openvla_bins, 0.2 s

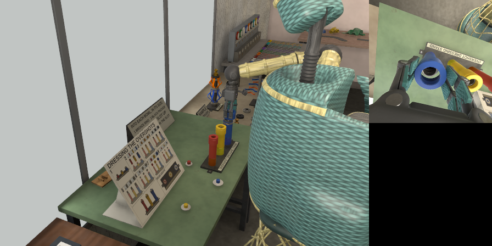R 253 -57 1915, 0 88 48, -40 44 -81, 62. Base. Camera 1064, 0 -88 -47

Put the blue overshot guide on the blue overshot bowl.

124 133 132 128 120 124 118 128 128 128
